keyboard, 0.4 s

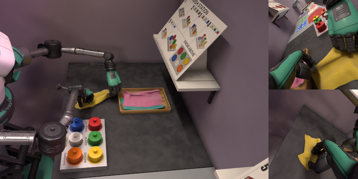R -212 899 926, 0 100 -2, 19 2 98, 29, tips 15 28 123, 21 72 125, 4 73 125, -13 70 121, -28 73 109. L -58 872 1004, 1 100 -1, -36 1 93, 0, tips 14 -45 122, 21 -56 126, 4 -56 124, -13 -52 122, -27 -54 109. Base. Camera 1694, 6 64 77, 100 -10 0

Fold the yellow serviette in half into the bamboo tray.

R> a1 s3 x23 thumb 0 5 -1 index 0 -5 -1 middle 0 -5 -1 ring 0 -6 0 little 0 -6 0
